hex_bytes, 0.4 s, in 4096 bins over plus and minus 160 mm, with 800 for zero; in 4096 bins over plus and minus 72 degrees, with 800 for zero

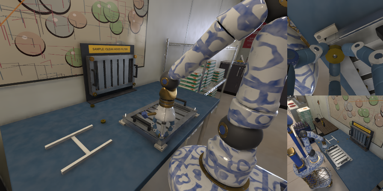R 107 380 465, 0 100 -1, 17 1 99, 22, tips 0 -19 146, 15 10 147, -17 9 147. Base. Camera 1301, 3 39 92, 100 -7 0

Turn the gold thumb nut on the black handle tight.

7F580180180C802D67F3D800800800800800800800800800800800800
